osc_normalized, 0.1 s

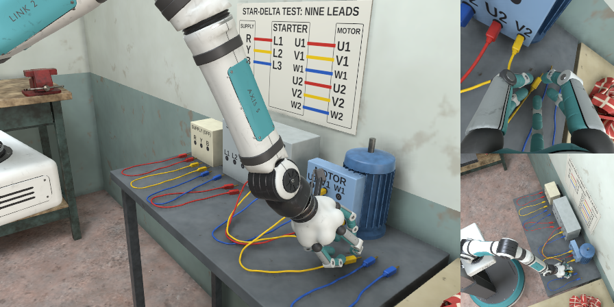R 587 -393 46, 64 -24 -73, -55 -81 -22, 35, tips 0 -25 148, 25 -8 147, 15 21 147, -15 20 147, -25 -8 148. Base. Camera -56 -674 493, 69 63 -35, 68 -74 0

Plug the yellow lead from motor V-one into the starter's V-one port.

[0.032, -0.009, 0.000, -0.004, -0.002, -0.012, 0.52, 0.000, 0.000, 0.000, 0.000, 0.000, 0.000, 0.000, 0.000, 0.000, 0.000, 0.000, 0.000, 0.000, 0.000, 0.000, 0.000, 0.000, 0.000]
